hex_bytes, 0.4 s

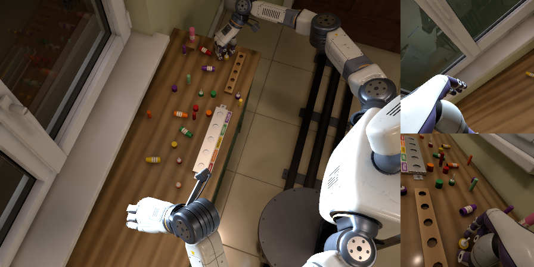R 115 1365 955, 9 98 -19, -90 0 -44, 14, tips 15 27 125, 16 68 125, 6 44 74, -10 40 66, -22 39 60. L -97 972 204, 0 100 0, 94 0 -33, 96, tips 15 12 123, 21 -106 124, 4 -106 125, -13 -107 122, -28 -104 102. Base. Camera 2144, 1 92 40, 100 -1 0

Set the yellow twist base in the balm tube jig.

7F87FC810800800800FFF7FD8537FC8027A87FD800800800800800800800800800800800800800800800000800800800800800800800800800800800800800800800800800800
